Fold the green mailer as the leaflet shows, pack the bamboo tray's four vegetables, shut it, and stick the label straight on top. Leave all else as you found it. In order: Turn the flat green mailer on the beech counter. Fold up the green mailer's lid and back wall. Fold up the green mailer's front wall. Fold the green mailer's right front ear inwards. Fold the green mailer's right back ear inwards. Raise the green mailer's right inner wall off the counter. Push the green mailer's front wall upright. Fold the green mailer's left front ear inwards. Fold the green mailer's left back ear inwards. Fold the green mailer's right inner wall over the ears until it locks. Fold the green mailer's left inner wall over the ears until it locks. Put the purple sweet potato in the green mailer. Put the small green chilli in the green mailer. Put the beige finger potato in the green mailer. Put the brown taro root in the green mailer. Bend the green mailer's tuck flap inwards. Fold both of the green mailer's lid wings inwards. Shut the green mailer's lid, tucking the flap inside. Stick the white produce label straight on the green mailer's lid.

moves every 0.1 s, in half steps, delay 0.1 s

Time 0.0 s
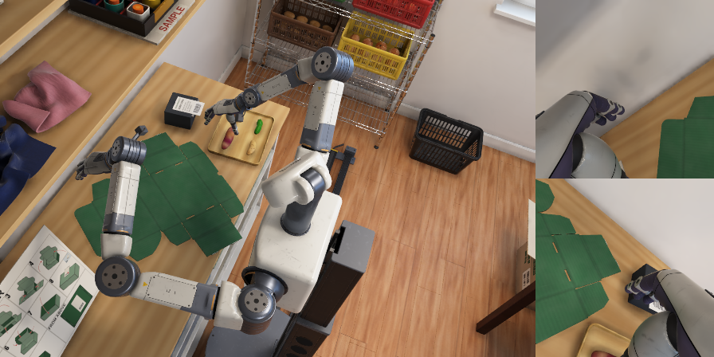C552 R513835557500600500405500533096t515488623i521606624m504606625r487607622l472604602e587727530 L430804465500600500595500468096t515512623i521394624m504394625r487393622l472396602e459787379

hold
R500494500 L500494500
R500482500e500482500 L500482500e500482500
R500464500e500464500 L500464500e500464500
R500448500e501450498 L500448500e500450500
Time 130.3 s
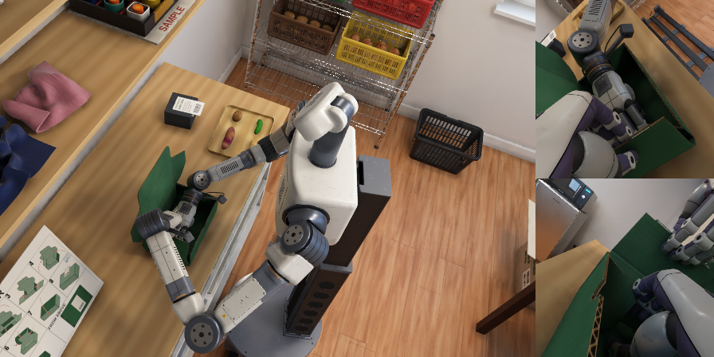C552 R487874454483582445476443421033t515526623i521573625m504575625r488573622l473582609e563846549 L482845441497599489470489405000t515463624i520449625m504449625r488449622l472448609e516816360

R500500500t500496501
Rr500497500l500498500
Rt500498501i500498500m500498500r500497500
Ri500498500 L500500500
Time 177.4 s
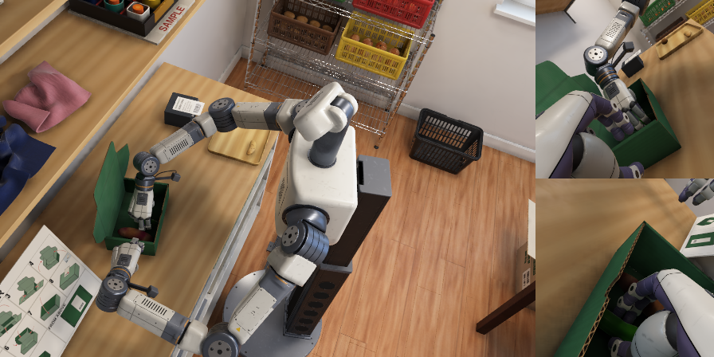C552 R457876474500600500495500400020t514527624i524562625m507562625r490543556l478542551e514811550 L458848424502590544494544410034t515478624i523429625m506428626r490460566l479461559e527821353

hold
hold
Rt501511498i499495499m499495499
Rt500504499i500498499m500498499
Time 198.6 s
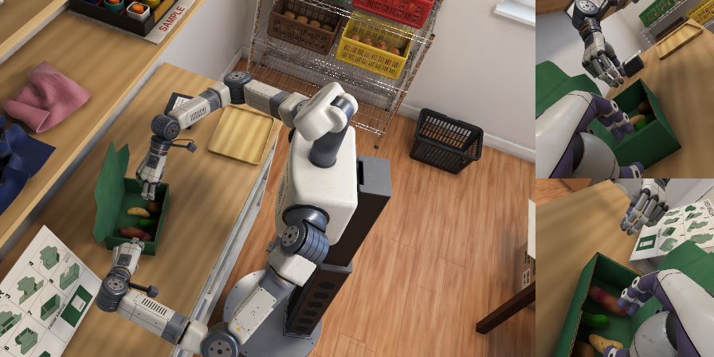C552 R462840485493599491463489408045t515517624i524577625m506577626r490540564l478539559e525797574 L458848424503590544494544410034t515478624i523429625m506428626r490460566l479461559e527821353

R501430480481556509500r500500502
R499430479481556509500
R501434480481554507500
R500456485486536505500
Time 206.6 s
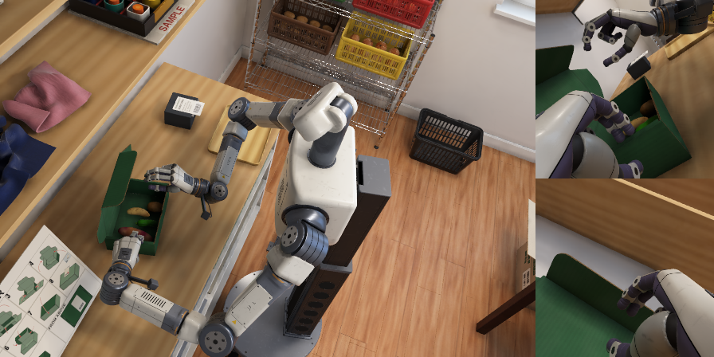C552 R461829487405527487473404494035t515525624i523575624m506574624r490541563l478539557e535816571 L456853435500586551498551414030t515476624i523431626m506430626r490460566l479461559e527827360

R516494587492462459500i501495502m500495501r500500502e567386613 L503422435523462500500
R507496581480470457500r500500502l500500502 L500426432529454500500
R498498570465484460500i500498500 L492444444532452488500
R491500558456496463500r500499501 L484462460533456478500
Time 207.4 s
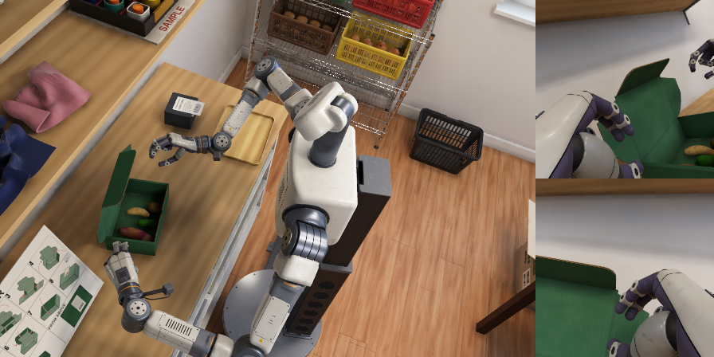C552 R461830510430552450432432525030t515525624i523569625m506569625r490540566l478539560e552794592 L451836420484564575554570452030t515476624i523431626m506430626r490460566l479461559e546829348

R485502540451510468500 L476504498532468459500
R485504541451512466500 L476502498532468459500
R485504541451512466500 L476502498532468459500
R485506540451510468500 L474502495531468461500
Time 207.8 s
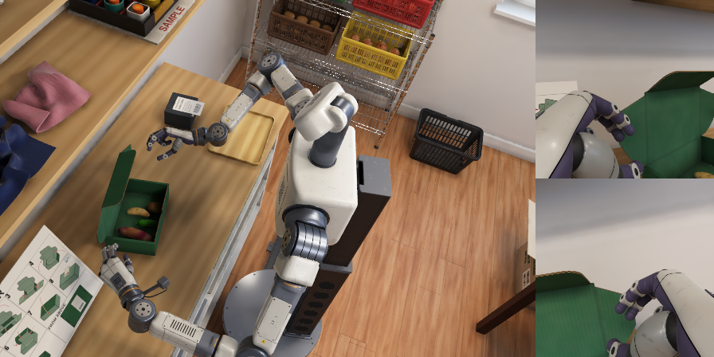C552 R458830517437548439422461549030t515525624i523569625m506569625r490540566l478539560e556791595 L446836420483551585579559481030t515476624i523431626m506430626r490460566l479461559e549830348

R485504540451510468500e523496506 L476502496531468461500
R486506538449510468500e526504505 L478502498534468459500
R487506540451510468500e528504505 L477500500532468459500
R485508540451510468500e522504504 L477500500532468459500
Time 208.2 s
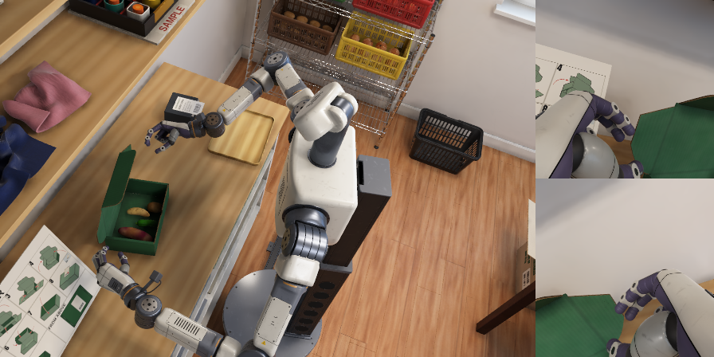C552 R456831524443538428421498561030t515525624i523569625m506569625r490540566l478539560e561791596 L441835420476536590593536510030t515476624i523431626m506430626r490460566l479461559e549826344

R479510540450510470500e514506502 L476500498531468461500
R467514539451508474500e507516498 L476502498534468459500
R450524530464502495500e496552482 L476500496532468459500
R439530519480496511500e490584468 L476502496532468459500
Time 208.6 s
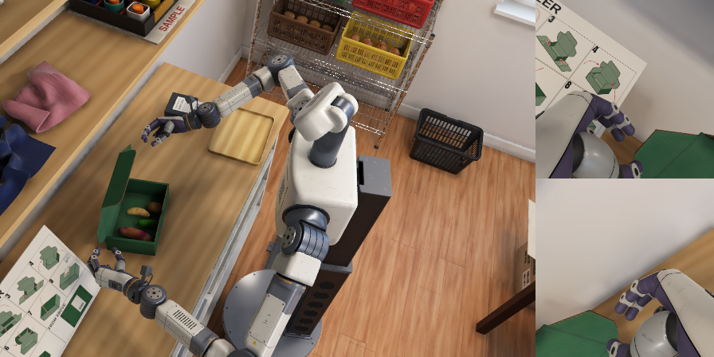C552 R449833531444523420426529561030t515525624i523569625m506569625r490540566l478539560e562795595 L436834420465524591594505535030t515476624i523431626m506430626r490460566l479461559e539810336

R456528511492496514500 L478504498532468459500
L481506501529470460500e456454501
L488502499519480474500e469462500
R502500499 L496500499507492488500e483480502
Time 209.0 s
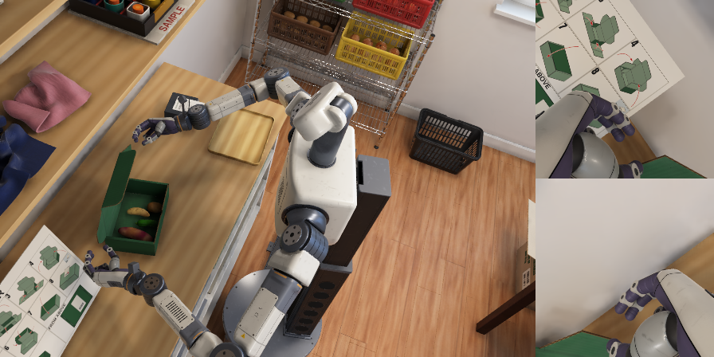C552 R444836532444517419423526558030t515525624i523569625m506569625r490540566l478539560e561804591 L432835419452517586583475550030t515476624i523431626m506430626r490460566l479461559e531800335

hold
hold
hold
hold
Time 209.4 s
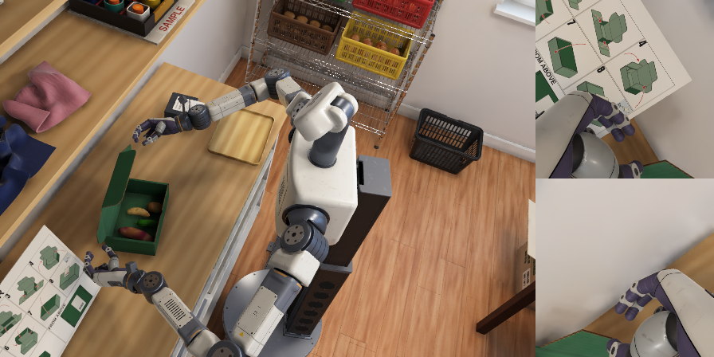C552 R444836532444517419423526558030t515525624i523569625m506569625r490540566l478539560e561804591 L431835419452517586582474551030t515476624i523431626m506430626r490460566l479461559e531800335

hold
R502498499
hold
R502500499
hold
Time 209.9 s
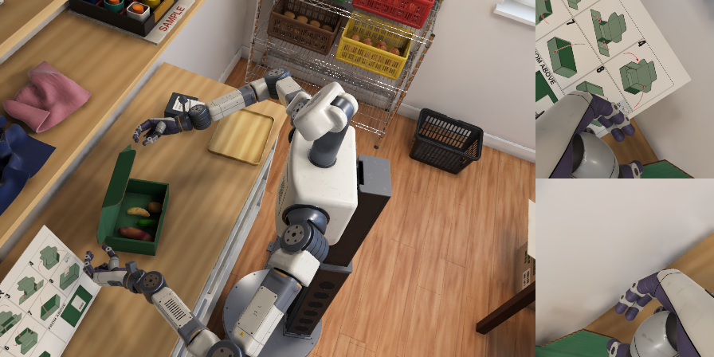C552 R444836532444517419423526558030t515525624i523569625m506569625r490540566l478539560e562804591 L432835419453517586582474550030t515476624i523431626m506430626r490460566l479461559e531800335

hold
hold
R484496483t500504500i500495500m500495500 L490500520500500506500t500495500i500507500m500505500
R468494466499498502500 L480500542501502511500
R462494455499498504500i500495500m500495500e464532474 L481502557501504511500t500495500i500507500m500506500
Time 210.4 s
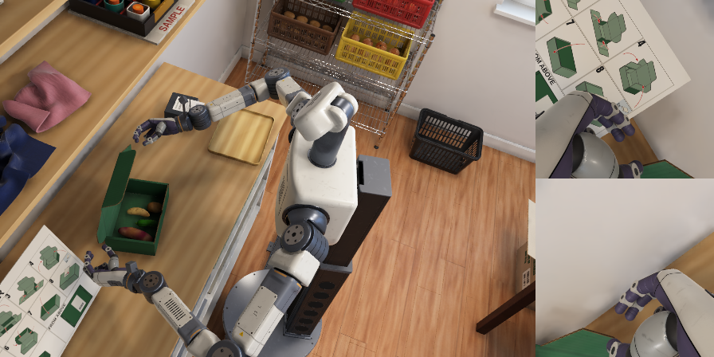C552 R443835530444517419423526558026t515526624i523567625m506567625r490540566l478539560e558805590 L431834421452516586583476550025t515474625i523434626m506433626r490460566l479461559e529803338

R468498456t500503500i500495500m500495500e474538472 L485502554502502509500t500495500i500507500m500506500
R479500455499500502500t500503500i500495500m500495500e479540470 L495500550500500506500t500496500i500507500m500506500
R484498458501500504500t500503500i500495500m500495500e483536473 L502498546501500504500t500495500i500507500m500506500
R491500473t500503500i500494500m500495500e491526481 L502498530t500495500i500507499m500506500
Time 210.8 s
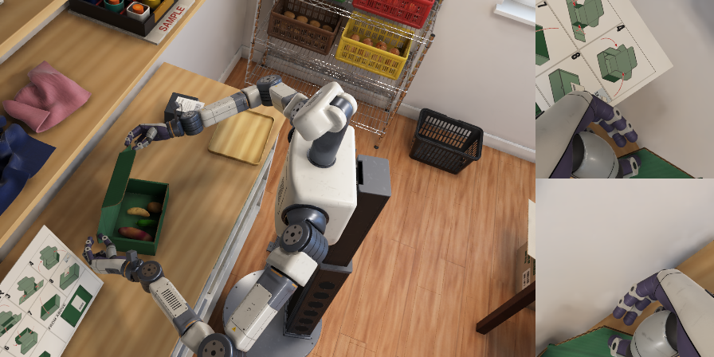C552 R437835521445515418422524557016t515530624i524561626m506561625r490540566l478539560e554812584 L428835432453513587585480549012t515468625i524443626m506440626r490460566l479461559e525808344

Rt500504500i500495500m500495500e498512493 Lt500495500i500506499m500506500
Ri500494500m500495500 Lt500495500m500506500
Rt500504501i500494500m500495500 Lt500498499i500501499m500502499
Rt500504501m500495500 L502500501t501492497i499504498m500503497r500500499l500500499
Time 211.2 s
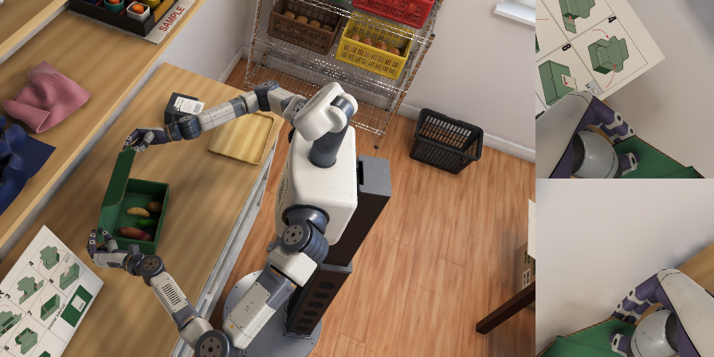C552 R436835519444515418422523557006t515534624i524554626m506555626r490540566l478539560e553814583 L428835434453512587585481549004t515465625i524448626m506445627r490460566l479461559e524809344

Rt500503500m500499499 Lt501486495i498506498m499505496r500500497l501500497
Rt500506498i499497499m500497498l501500499 Lt502483494i498507498m499507496
R501500498t501511495i499495497m500494496r500500497l501500497 L502502501r500500497
R507500496501504498500t501515494i498493497m500491495 L512502501499494502500m500507497r500500497l501500498
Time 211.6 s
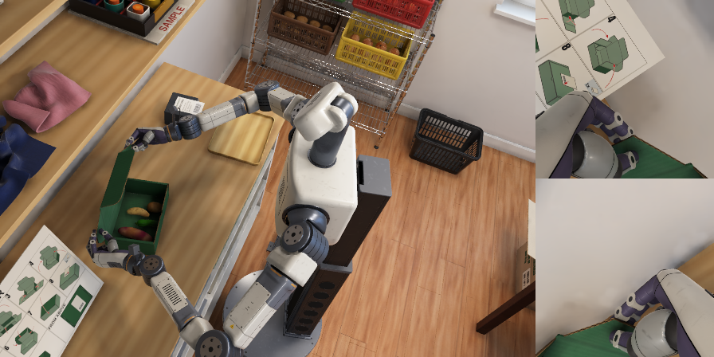C552 R436835519444515418422523557001t515536625i523550625m506554626r490540566l479539559e553814583 L428834434453512587585481549001t515463624i523449625m506446625r490460563l479461557e524809344

R512500495503508497500r500500497e514518493 L524502504498490501500l500500498
R516500494503512497500t502514495i498494498m499491496r500500497l501500498 L533502507498486501500r500500497l500500498
R517500490503514497500r500500497l501500498 L535502509496486501500r500500497l500500498
R522498481506520493500r500500497l500500498e514536477 L537500518494480498500
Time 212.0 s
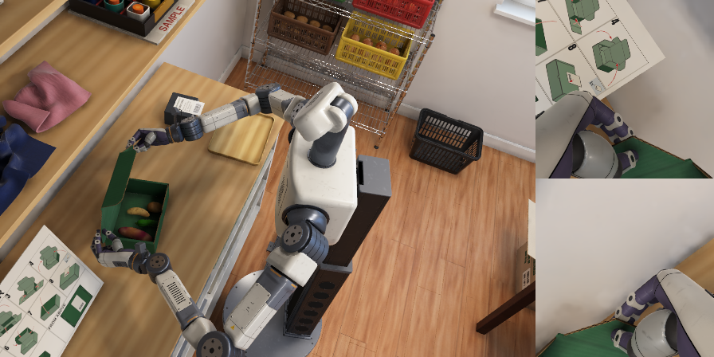C552 R438835518440517422425524562000t515537624i523549625m507554625r490540562l479539556e556818582 L433835435447513584582482555000t515462624i523450625m507445625r491460560l479461554e526810344

R526498472509528490500m499490495r500500497l500500498e510548463 L536500526493472496500t501487495i498507497m499508496r500499497l500499498
R528498464511532489500e500556452 L536500535491466494500
R525498461511534489500r500501498l500501498e488554445 L531500539491464494500
R520498458511534489500 L525500544491464494500t501488496r499499499l500499499
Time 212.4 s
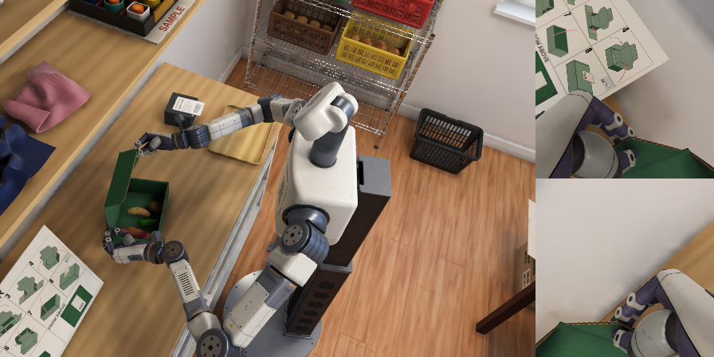C552 R443835514428526436440523576000t515537624i523549625m507553625r491540559l479539554e557827574 L439835438432518571569484570000t515461623i523449625m506445625r491459557l479460552e523816351

R516498457511532489500 L521500545491466494500
R510498455514532487500m499492496r499501498l500501498 L517500544490466491500
R508500456514530485500 L513502543489468489500m500505498r500498499l500499499e475544593
R515508460512524487500 L517510536490474489500e495548581
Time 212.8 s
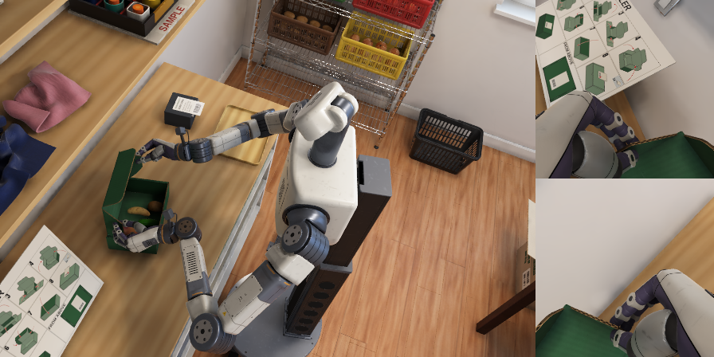C552 R445835508418536456461520590000t516536624i523550625m507552625r490541557l478541552e550835560 L442834445419526552551486585000t515462624i523449625m506447624r490458557l478459551e518824366

R524520465506516491500r500502499 L526522526492482490500e516552562
R534532474503508497500 L535534516496492491500e536550537
R539540479500500500500 L537540508498500491500e547546517
R537546485499494504500 L536546504500504494500e553540502
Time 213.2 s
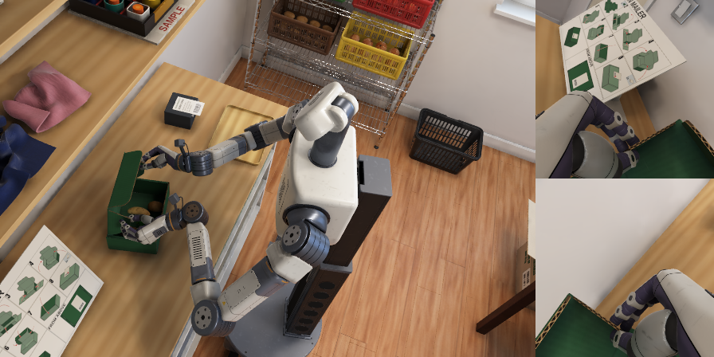C552 R451838504415541468472517595001t515536624i524552626m507553625r490543556l478541551e551839555 L448838448415532542540487591000t516462624i524448626m507447625r490457556l478458551e523833375

R534552488498492506500 L532550503502506494500
R529556491497492510500 L528554503503508497500
R525560492497490510500e564518501 L522556502502508499500
R521562491497490510500e568524487 L518560503501508502500
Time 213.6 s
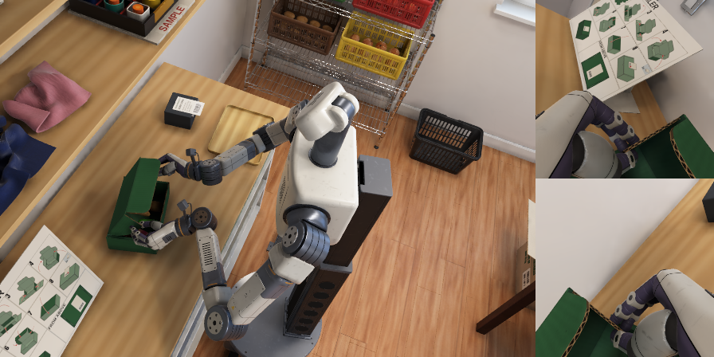C552 R458846504413535465469516594002t515536624i524553626m507553625r490543556l478541551e561842557 L455846448417533545542485590001t514462624i524446626m507445625r490457556l478458551e531837373

R517560492498490508500e563524480 L514558504503508503500
R508542492e539512488 L507542504
Re516504494
Rt504515495i497487495l500501500 L498510506501504498500
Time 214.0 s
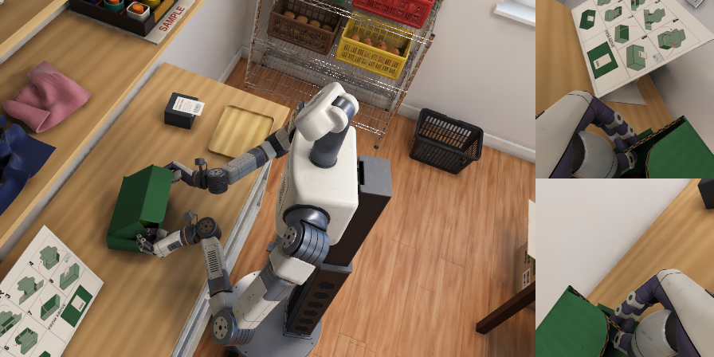C552 R461854503413531462465514593002t514536624i524554627m507553625r490543556l478541551e570845554 L458854447417530547544486588002t513462624i524446626m507445625r490457556l478458551e534838371

Lt504487496i497511496
hold
hold
Rt505515495m499494497
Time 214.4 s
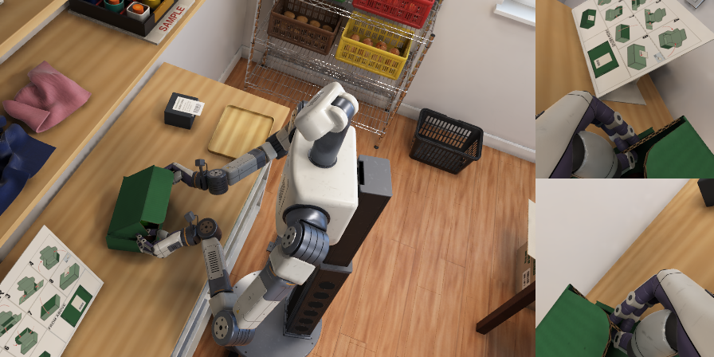C552 R461855503413531462465515592001t515536624i525553626m507552625r490543556l478542551e570845554 L458854447417530546544486589002t514462624i524446626m507445626r490457556l478458551e534839371

Rt502507498i498493498m499497499 L498506508497496497500t504489497
R497500495t499500500i500499500m500499500e505504495 L501506511492484498500t504490497i498510496
Rt500498500i500502500m500502500e509508488 L505504514490474497500t504491497m499506497
R497502497t500496500i500506501m501505500 L508504515490470499500m499505498e515532576
R510502501t501489500i499513498m500514500r500499502l500499501e527510483 L507504512490474497500m499503499e521530568
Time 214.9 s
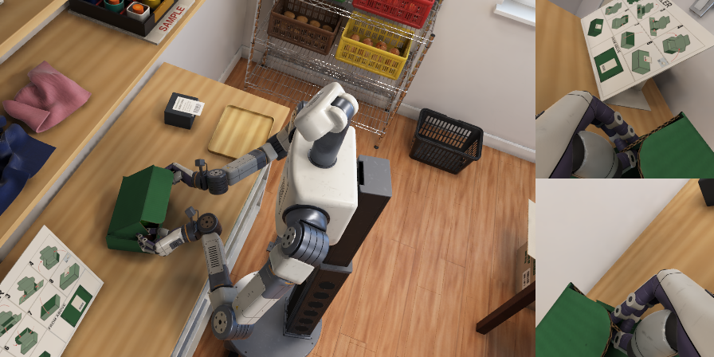C552 R461855503413531461464515592004t514535624i525554627m507552625r490543556l478542551e572846552 L458854448412532534533490594000t516462624i524447626m506447625r490457556l478458551e534843381

R534500503t501487500i499515497m500513500r500497503l501498505e555510482 L506504508494484498500t502492498i497510496
R551488518499498496500t500492500i499513496r500498506l500498503e559500505 Lt501493498m500502499
R550470536495494486500t500501500i499510496r500499504l501498505e539476548
R540452560493490473500i500502500l501499504e510452587
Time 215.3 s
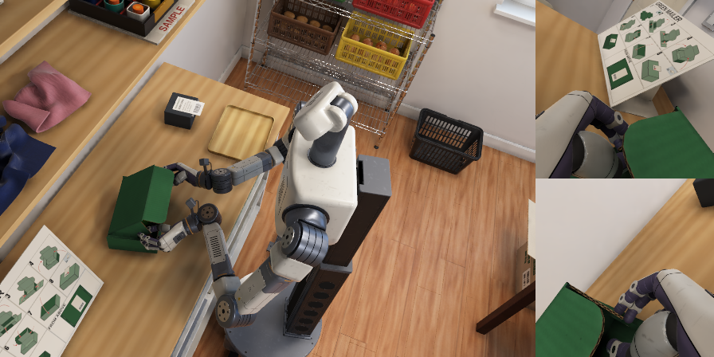C552 R467853505414533460463516592029t515523624i524570624m507566625r490540560l478540554e581846554 L459855449409533524523493597000t516462624i524447626m506447625r490457556l478458551e536845387

R529436578490484460500i500496501r500500502l501499504e486428614
R521440570491486462500i500494502r500500502l500500502e477428601
R510464538496490478500r500500502l500500502e484454560
R504490509r500500502
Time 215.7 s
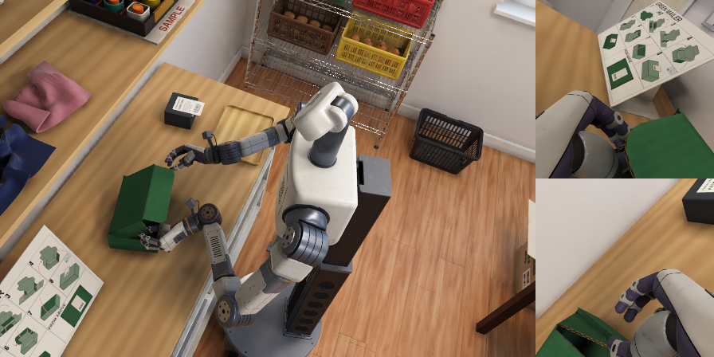C552 R473843517427548451461530587025t515527624i524568625m507566625r490540563l479539559e578834571 L459855449409533524523493597000t516462624i524448626m506447625r490457556l478458551e536845387

Rr500500502
Rr500500502
hold
hold
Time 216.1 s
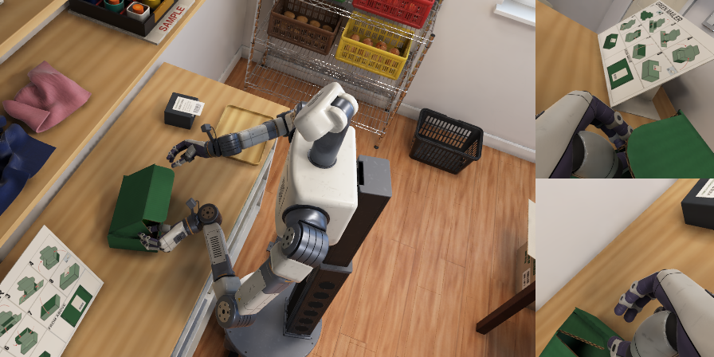C552 R473843517428549450460530587024t515527624i524567625m507566625r490540565l479539560e578833572 L459855449409533524523493597000t516462624i524448626m506447625r490457556l478458551e536845387

hold
R498502501 Lt500493498m500501500
hold
hold
Lm500502499
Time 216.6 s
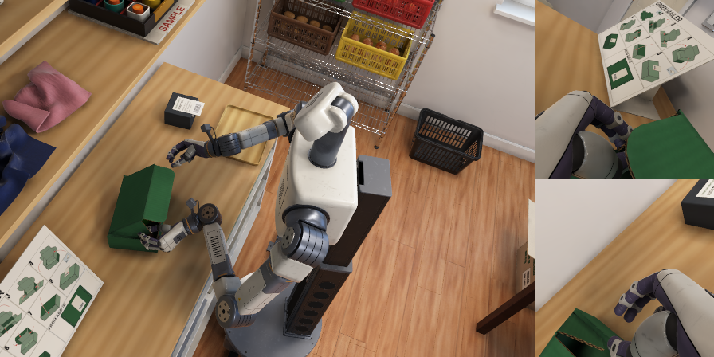C552 R473843518428549450461530587024t515527624i524567625m507566625r490540566l479539560e578833572 L459855449409533524523493597000t516462624i524448626m506447625r490457556l478458551e536845387

R500500500
R500498500502498501500t500493500i500507500m499507500
R497490495516486502500t500489500i500511500m499511500
R492482490530472504500i500509500
R490476485540462507500m500505500
R490476485542460507500
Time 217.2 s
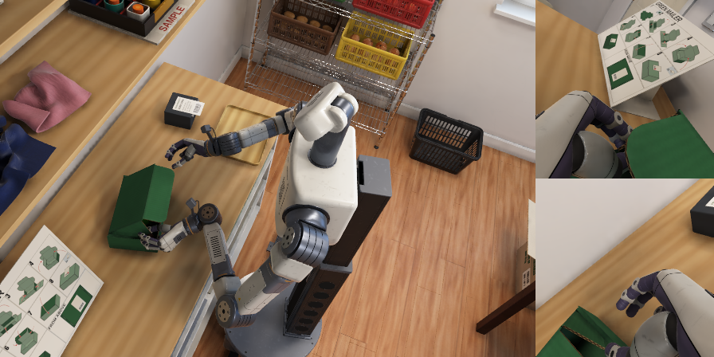C552 R473841516433554449450518585044t515518624i524577625m506577625r490540566l479539560e575829576 L459855449409533524523493597000t516462624i524448626m506447625r490457556l478458551e536845387

R490476485544460508500
R490476485542460507500e471452538
R490474485541460509500
R492474485541460509500
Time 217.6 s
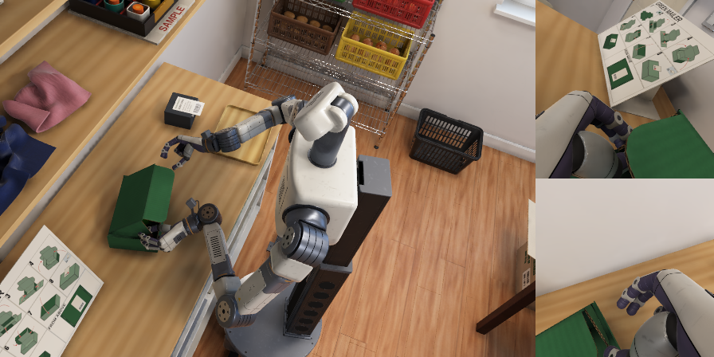C552 R471836513444566449428492569046t515516624i524577625m506577625r490540566l479539560e569821583 L459855449409533524523493597000t516462624i524448626m506447625r490457556l478458551e536845387

R492476483542460507500
R490476483542460507500
R490476483542460507500
R490476483542460507500
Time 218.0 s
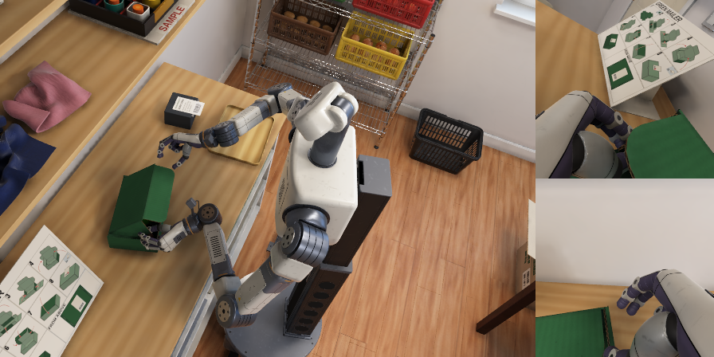C552 R470832510453576455414472542046t515516624i524577625m506577625r490540566l479539560e564813587 L459855449409533524523493597000t516462624i524448626m506447625r490457556l478458551e536845387

R490474483542460507500
R490476483542460507500
R491476481542460507500
R490478477542460505500
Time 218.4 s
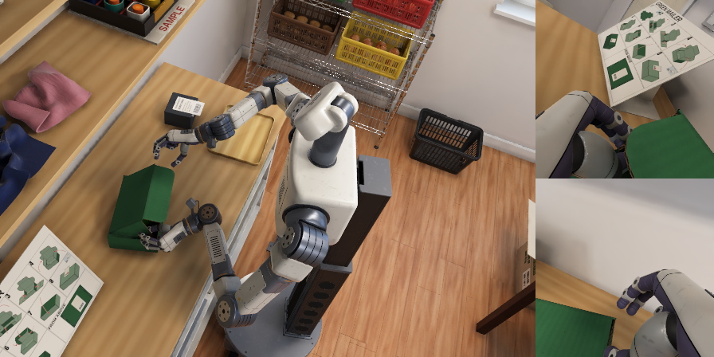C552 R468828507459585467409460508046t515516624i524577625m506577625r490540566l479539560e557806589 L459855449409533524523493597000t516462624i524448626m506447625r490457556l478458551e536845387

R483480464543464501500
R474484450543470495500e409488469
R460498425534490482500e372512430
R450512408524512471500e351526392
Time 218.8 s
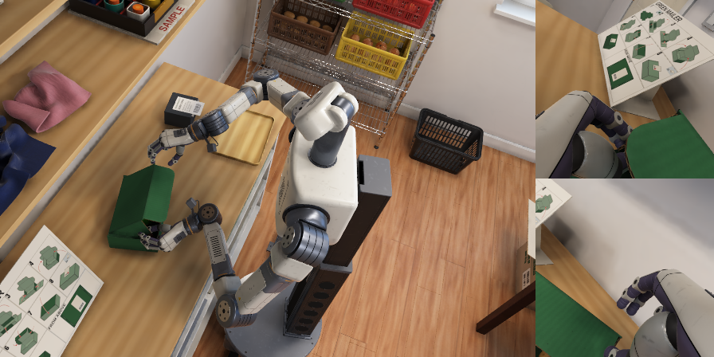C552 R465824500465592484410462477046t515516624i524577625m506577625r490540566l479539560e541804583 L459855449409533524523493597000t516462624i524448626m506447625r490457556l478458551e536845387

R447524397516526465500e353530363 Lm500501500
R452528402511532466500e376518361
R476532427507526475500
R503536457504516485500
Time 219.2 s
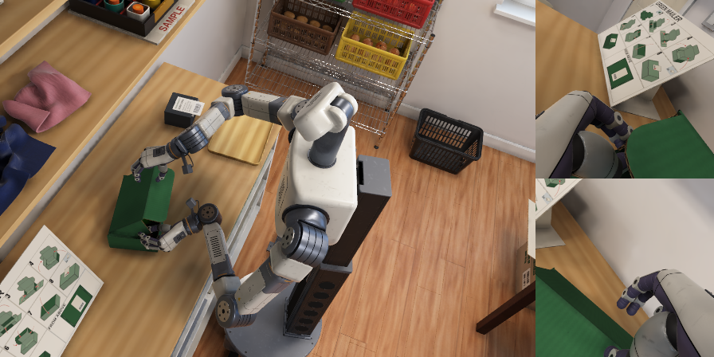C552 R456829481486599498402485489046t515516624i524577625m506577625r490540566l479539560e517809558 L459855449409533524523493597000t515462624i524448625m506447625r490457556l478458551e536845387

R525540484502508494500
R532538496
R523528500
R510514501
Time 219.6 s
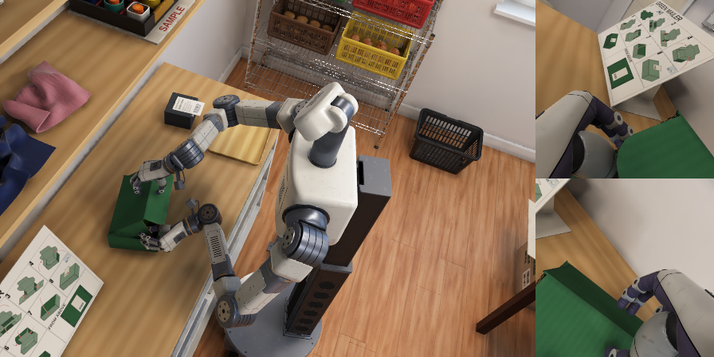C552 R461836478490600500401490494045t514517624i524577625m506577625r490540566l479539560e518812555 L459855449409534524523493597000t515462624i524448625m507447625r490457556l478458551e536845387

Rt501499501
hold
hold
L500498500t501496499i499504499e506502502
Lt501500500i500501500m500501500e514506504
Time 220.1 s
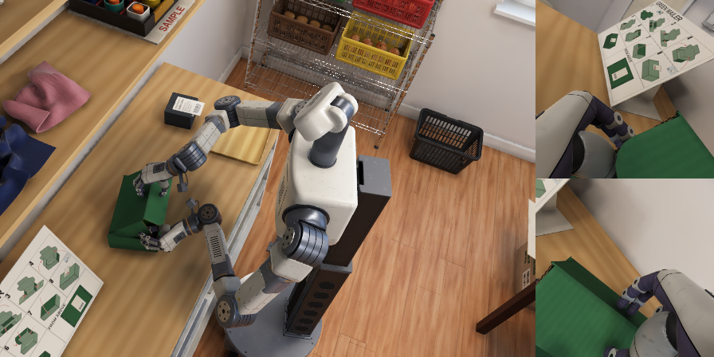C552 R461836478490599500401490494046t515516625i524577625m506577625r490540566l479539560e518812556 L459855449409534524523493597000t515462624i524448625m507447625r490457556l478458551e537845387

Lt500502500i500498500m500498500e517508505
L504500499t500504500i500495500m500495500
L522498496t500510500i501484501m500487500r500501502l500501501
L540498488501502498500i500487500m500489500r500503504l501503503
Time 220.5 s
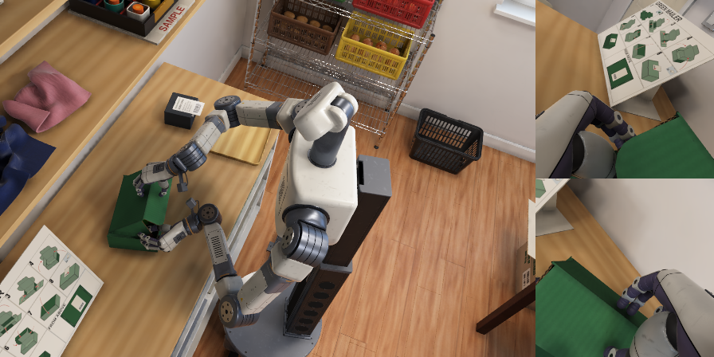C552 R461836478490599500401490494046t515516625i524577625m506577625r490540566l479539560e518812556 L459855449409533524523493597006t515466624i524445626m507444625r490457556l478458551e539846387

L545492473505514495500t500505500i500492499m500493500r500501505l500501504
L534488457513526491500i499499499r500501503l500501503
Rt500500499 L517482445520538487500r500499504l501501506
L506480439523546483500
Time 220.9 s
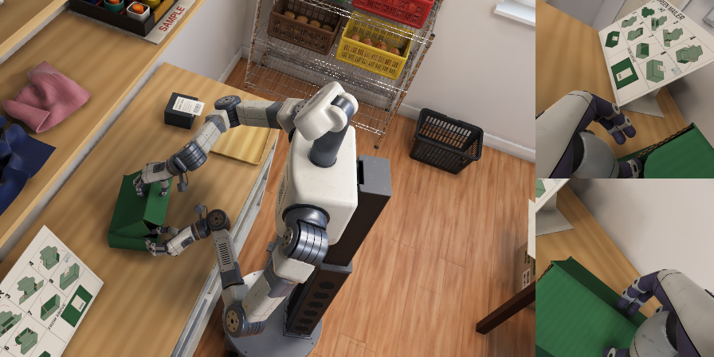C552 R461837478490599500401490494046t516516625i524577625m506577625r490540566l479539560e518812556 L467853444414535536534487593023t515473624i524434625m507434625r490459561l478460555e545844372

L498480439523552483500r500499503
L495482443520554487500r500500502
L493484450512556495500e505378367
Rt500501500 L491488462504554507500r500501501e505388396
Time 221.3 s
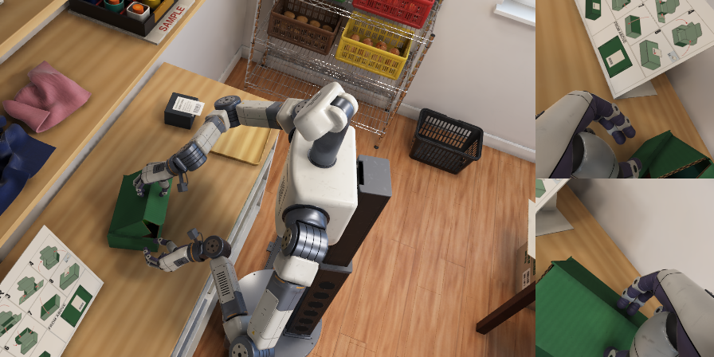C552 R461837478490599500401490494047t515516624i524577625m506577625r490540566l479539560e518813556 L468849434435535568561470574023t515472624i523434625m507434625r490458564l479461559e548825343

L489498478494550521500
L488504493487546532500r500501501
L489508503481542538500
Rt500501501 L488508505480538542500
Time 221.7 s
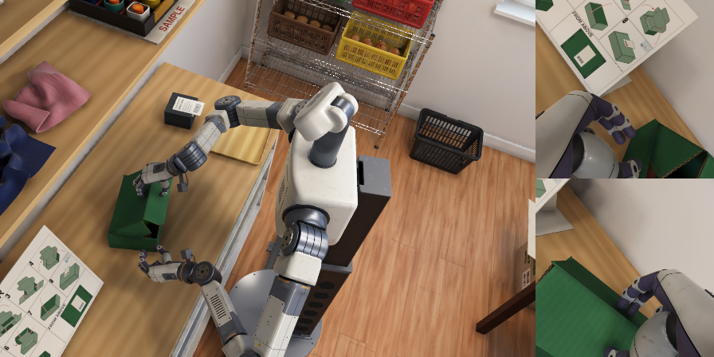C552 R461837478490599500401490494046t515516624i524577625m506577625r490540566l479539560e518813556 L467848431456531584585484550023t515472624i523434625m507434625r490459565l479461559e550814334

L488508507482536545500
L490506508482536543500
L492506508485530533500
Rt500501500 L494506507489522526500e529540522
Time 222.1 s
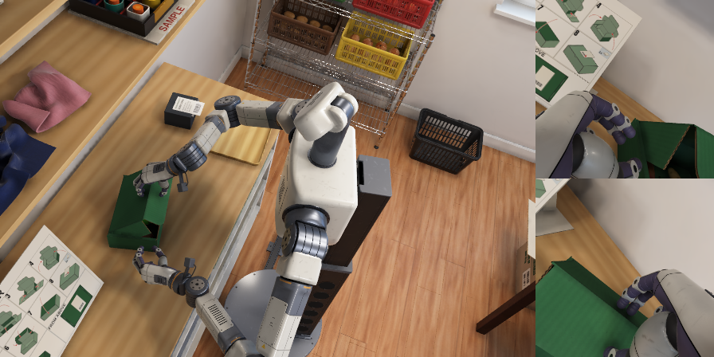C552 R461836478490599500401490494046t515516625i524577625m506577625r490540566l479539560e518812556 L465850432469532590595515528023t515472624i523434625m507434625r490460566l479461559e555819337

L495506505490516520500e520532520
L493506502490516520500
L490504506487522525500
R498502499 L487504509484530535500
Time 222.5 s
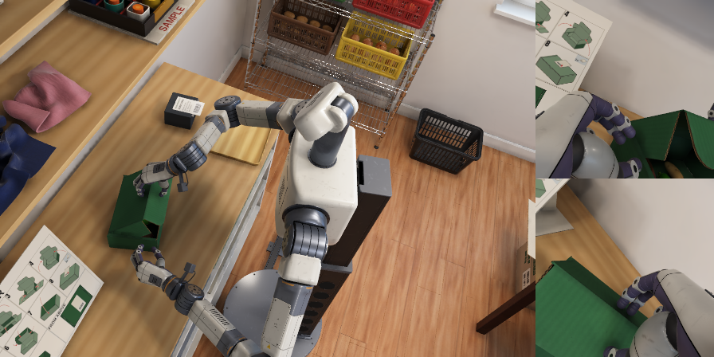C552 R461836478490599500401490494046t515516625i524577625m506577625r490540566l479539560e518813556 L464851433475534591594530515023t515472624i523434625m507434625r490460566l479461559e553821338

L487504509483536541500
L490506508482538543500
L491504510480538542500
Rt500502499 L491506510480538542500
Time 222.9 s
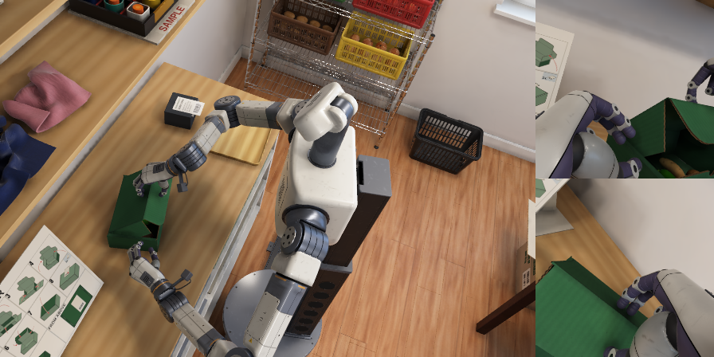C552 R461837478490599500401490494046t515516625i524577625m506577625r490540566l479539560e518813556 L462852435486540591583555489023t515472624i523434625m507434625r490460566l479461559e537811337

L491506512480538542500
L491506510480538542500
L489504511480538542500
L489504511482536543500
